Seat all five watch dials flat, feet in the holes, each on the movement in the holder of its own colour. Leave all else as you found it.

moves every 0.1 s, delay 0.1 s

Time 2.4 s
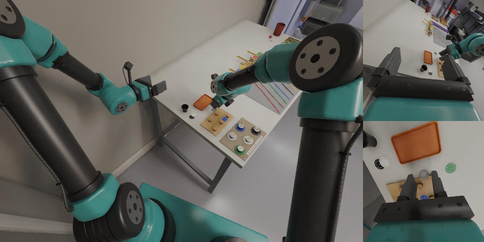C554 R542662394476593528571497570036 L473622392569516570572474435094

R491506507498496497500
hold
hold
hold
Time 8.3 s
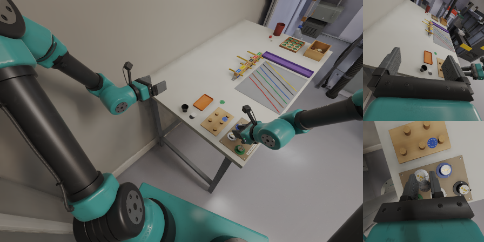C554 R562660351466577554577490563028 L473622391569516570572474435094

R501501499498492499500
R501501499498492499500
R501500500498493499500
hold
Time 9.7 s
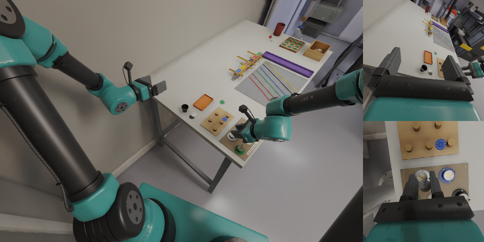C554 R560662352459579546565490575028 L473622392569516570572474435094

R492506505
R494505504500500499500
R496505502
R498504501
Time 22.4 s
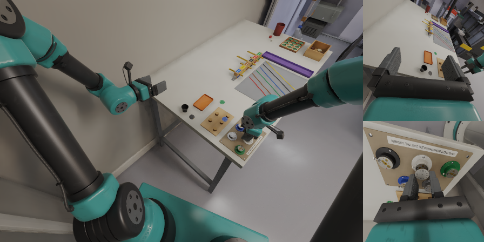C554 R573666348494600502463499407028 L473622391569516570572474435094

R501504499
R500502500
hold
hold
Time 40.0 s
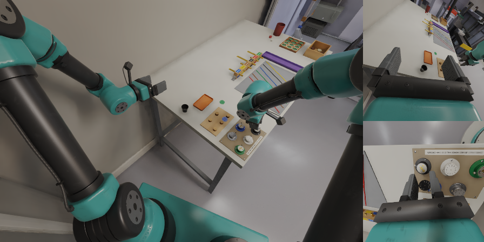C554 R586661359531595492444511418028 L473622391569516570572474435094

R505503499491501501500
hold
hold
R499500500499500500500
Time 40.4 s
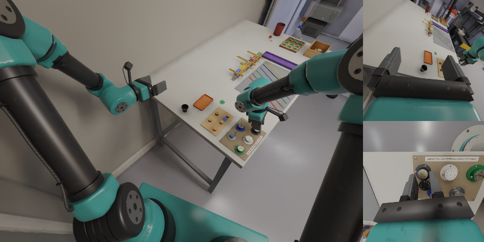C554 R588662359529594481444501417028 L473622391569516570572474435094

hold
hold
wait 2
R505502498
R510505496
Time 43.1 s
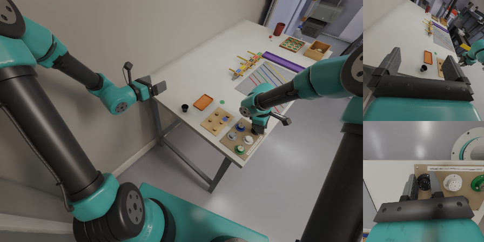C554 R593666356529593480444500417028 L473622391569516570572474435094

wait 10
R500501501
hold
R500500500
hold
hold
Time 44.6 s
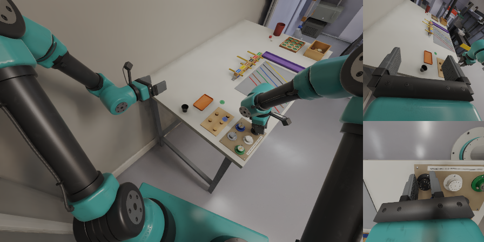C554 R593667356529593480444500417028 L473622391569516570572474435094

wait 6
R500501500
hold
hold
hold
R500500500500500500508
hold
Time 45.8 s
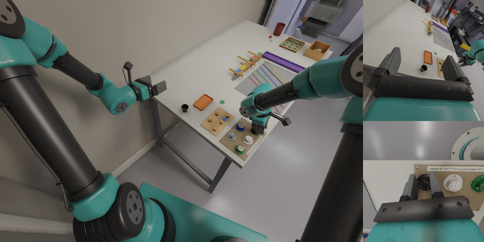C554 R593667356529593480444500417028 L473622391569516570572474435094

hold
hold
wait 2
R500499500501500499500
R500497500503500498500
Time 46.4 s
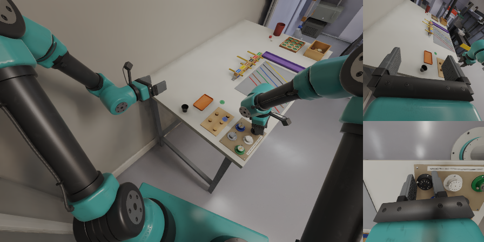C554 R593667356529593480444500417036 L473622391569516570572474435094

R500495500507501497500
R499494501512501496500
R496493504518503497500
R492492505522505499500
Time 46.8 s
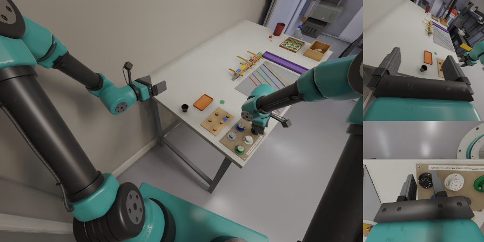C554 R593665357534594490443511419036 L473622391569516570572474435094

R490494506523508503500
R488495508524510508500
R485496510522513513500
R484498510519516516500
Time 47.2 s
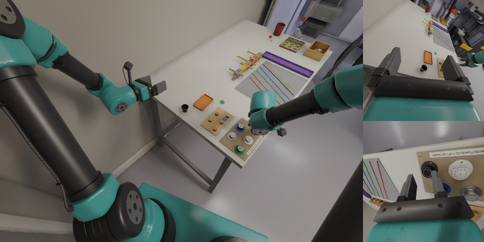C554 R588662360531593518433535434036 L473622391569516570572474435094

R483498512517519518500
R481499513514521520500
R478500515511523521500
R477501516507525520500
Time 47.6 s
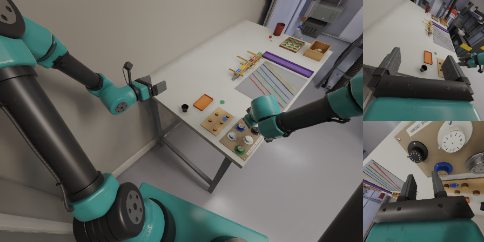C554 R580661365514592536410528465036 L473622391569516570572474435094

R475502517505528519500
R475504517502528517500
R476506517500529514500
R477507516497530510500
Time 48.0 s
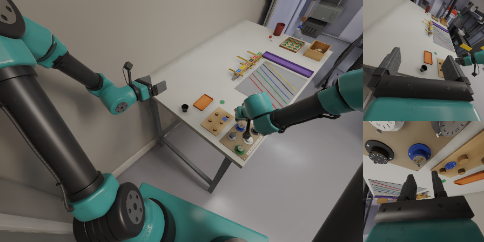C554 R568662373504592539401499512036 L473622391569516570572474435094

R479508514495528506500
R482509511493526502500
R487509508492522500500
R490508505492519500500
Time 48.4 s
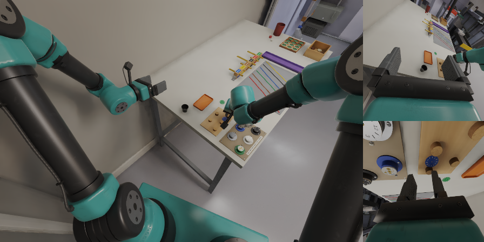C554 R561666378510595530412494548036 L473622392569516570572474435094

R494506503493513500500
R496504502495508500500
hold
R500500500500501500500
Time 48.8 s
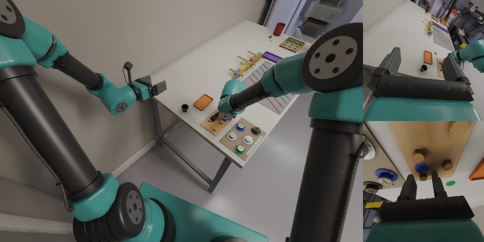C554 R557669380515597517425500566036 L473622391569516570572474435094

hold
hold
hold
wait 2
R500503500
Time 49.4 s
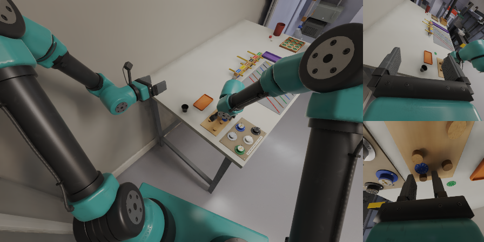C554 R557669380515597517426500567036 L473622392569516570572474435094

R499505499
R499506499
R500506500
R500504500
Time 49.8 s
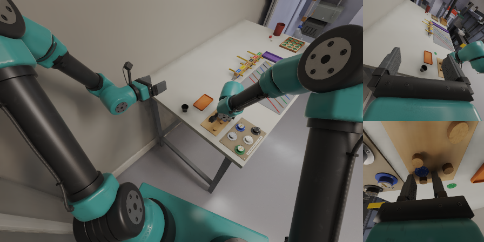C554 R557671380515597517426500567036 L473622391569516570572474435094

R500502500
R500501500
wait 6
R500501500500500500497
hold
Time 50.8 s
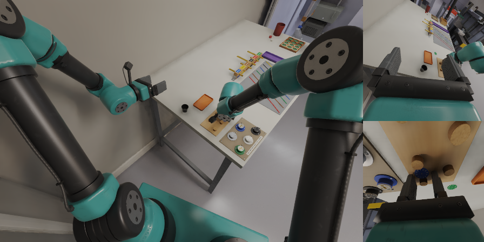C554 R557671380515597517426500567036 L473622391569516570572474435094

R500501500500500500497
hold
R500501500500500500496
hold
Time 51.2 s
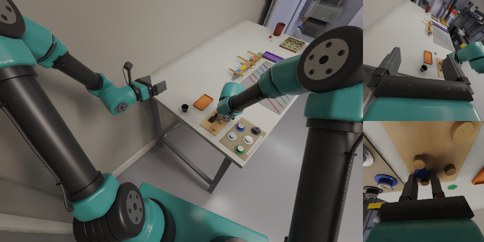C554 R557671380515597517426500567030 L473622391569516570572474435094

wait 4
R500500500
R500498500501499500500
R500495500502495500500
R501493500502490499500
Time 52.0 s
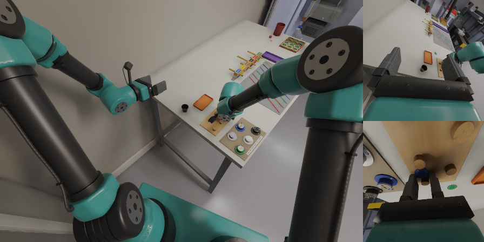C554 R557671380515597518424499566028 L473622391569516570572474435094

R501492499503484499500
R501491498503479499500
R501491497503473497500
R502492495502469496500
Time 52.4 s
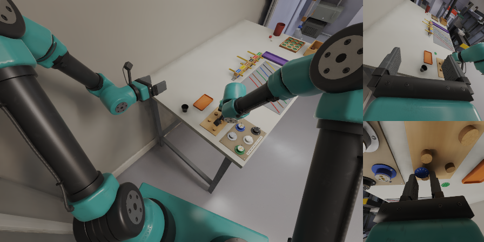C554 R557667379511596524412499547028 L473622391569516570572474435094

R503493493500468495500
R503494493499468494500
R503496493498468493500
R504497492497468492500
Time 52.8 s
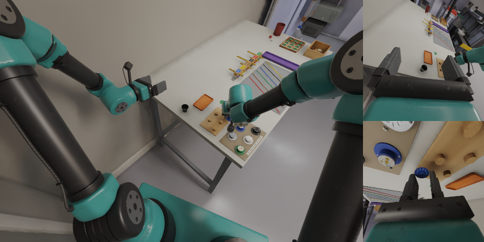C554 R558664376506595529400506500028 L473622391569516570572474435094

R503497491496468491500
R503497491496468491500
R503498491495469492500
R504499491495468492500
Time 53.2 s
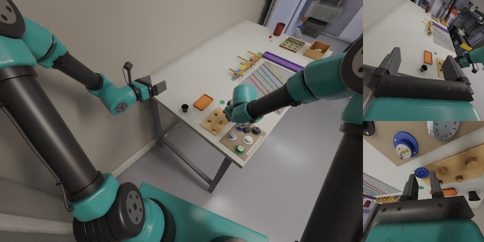C554 R560663373504596527413517453028 L473622391569516570572474435094

R503499492494469492500
R503499492494470493500
R503499492493471494500
R503500492493472495500
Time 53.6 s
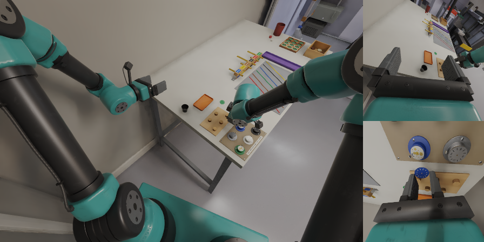C554 R561662369504598520447519417028 L473622391569516570572474435094

R502500493492474498500
R503500494492477499500
R502500494493479502500
R502501494493480504500
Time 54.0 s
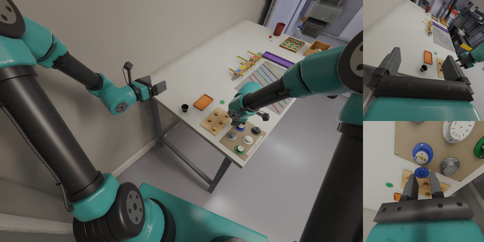C554 R563662366501599510484510402028 L473622391569516570572474435094

R501501495494484505500
R501501497495488505500
R501501498497492504500
R500500499498495503500
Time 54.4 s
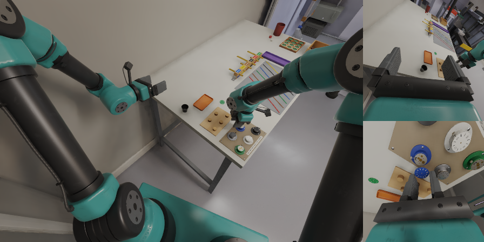C554 R563663364493600501508502400028 L473622391569516570572474435094

hold
hold
hold
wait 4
R504503500
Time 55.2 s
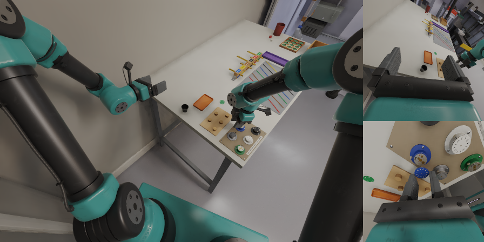C554 R563663363490599499512500401028 L473622391569516570572474435094

R507506500
R507507501
R506507501501500500500
R505507501
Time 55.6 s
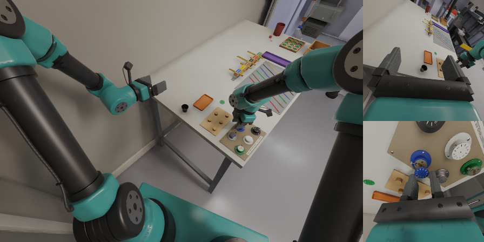C554 R566665363490599499512500401028 L473622391569516570572474435094

R503506500
R501504500
R500503500
hold
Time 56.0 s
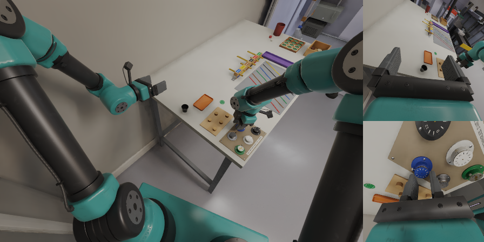C554 R567667364490599500512501401028 L473622391569516570572474435094

hold
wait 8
R500501500
hold
hold
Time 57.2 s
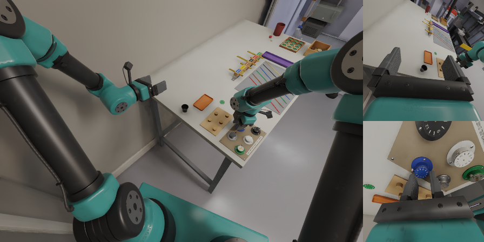C554 R567668364490599500512501401028 L473622391569516570572474435094

hold
R500500500500500500508
hold
hold
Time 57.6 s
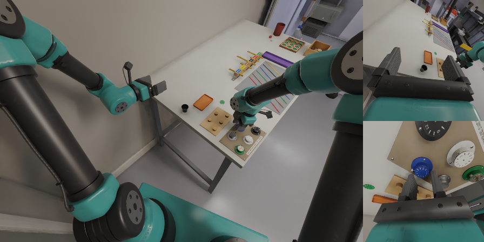C554 R567668364490599500512501401036 L473622391569516570572474435094

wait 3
R500499500
R500497500501501499500
R500495501503504497500
R500493502504506495500
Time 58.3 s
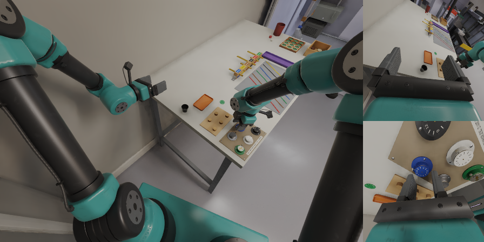C554 R567667364491600501511502401036 L473622391569516570572474435094

R499491506506509495500
R498490510508513496500
R497491514510517498500
R496493517511520500500
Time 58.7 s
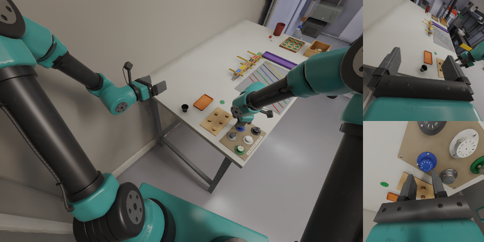C554 R566663367499599512494512401036 L473622391569516570572474435094

R496495520510523503500
R495496523510525506500
R495497525509527508500
R494498527508529509500
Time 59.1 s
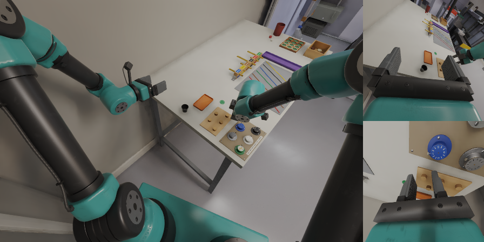C554 R564661376501596526460524412036 L473622392569516570572474435094

R494499530507531510500
R494501530506531510500
R493502532506532510500
R493504531504532510500
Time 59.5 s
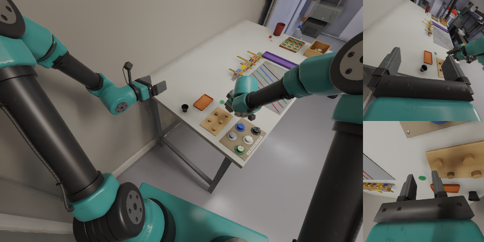C554 R562661389502594535421523443036 L473622391569516570572474435094

R493506531503532509500
R493507530501532508500
R494510528498532507500
R494511524496529507500
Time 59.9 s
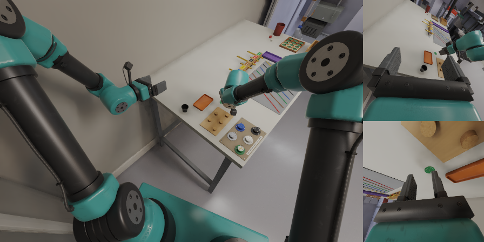C554 R559664403507593535401512489036 L473622391569516570572474435094

R496512519494524507500
R496511514493519507500
R497508508495513506500
R498504504497507504500
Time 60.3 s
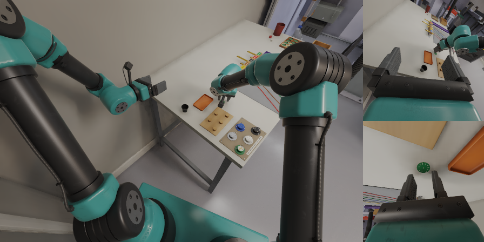C554 R557669410507597524403502522036 L473622391569516570572474435094

R500502502498503502500
R500501500
hold
hold
hold
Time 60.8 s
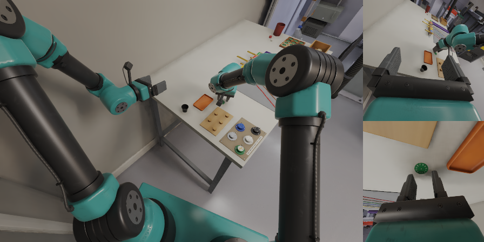C554 R557670411506597521404500526036 L473622391569516570572474435094

R500500500
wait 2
R500503500
R500505499
R500507499
R501506500
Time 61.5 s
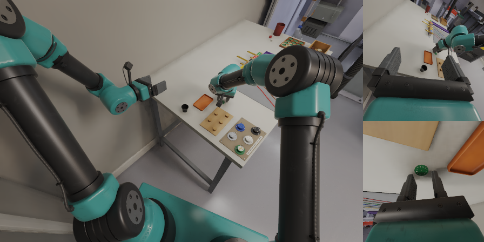C554 R557671411506597522404500526036 L473622392569516570572474435094

R501505500
R500503500
hold
hold
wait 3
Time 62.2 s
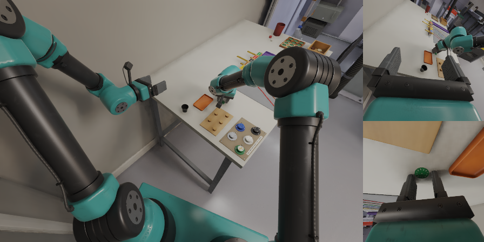C554 R557673411506597521404500526036 L473622391569516570572474435094

hold
hold
R500501500500500500490
hold
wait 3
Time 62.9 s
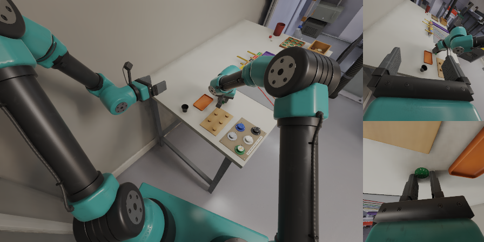C554 R557673411506597521404500526028 L473622391569516570572474435094

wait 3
R500500500
R500497500501499499500
R501492498503496496500
R501487496505492494500
R501483488506486492500
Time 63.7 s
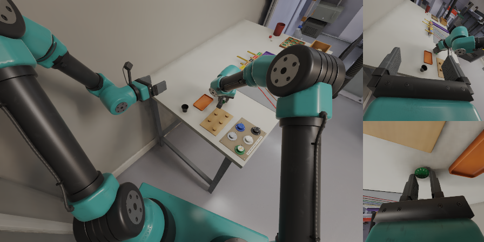C554 R557671410509596525403503522028 L473622391569516570572474435094

R501482478506481491500
R500484468505476492500
R500487460503472494500
R500490456501470495500
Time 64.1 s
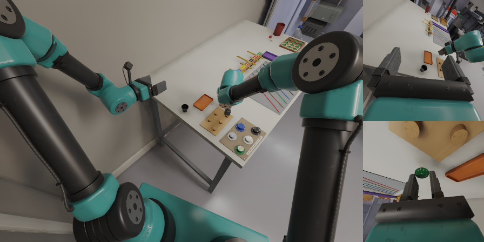C554 R557663399511593536402515491028 L473622392569516570572474435094

R501493452498469495500
R501495450495469495500
R501496450494469494500
R501498450493468494500
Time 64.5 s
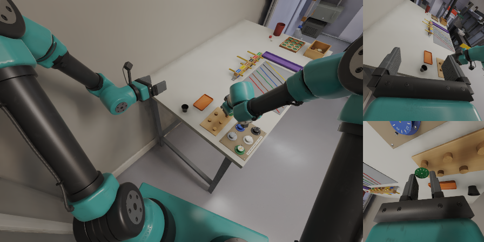C554 R557660378502594535418521447028 L473622391569516570572474435094

R501500451493469494500
R501501453492470495500
R501502456491471495500
R501503461491474496500
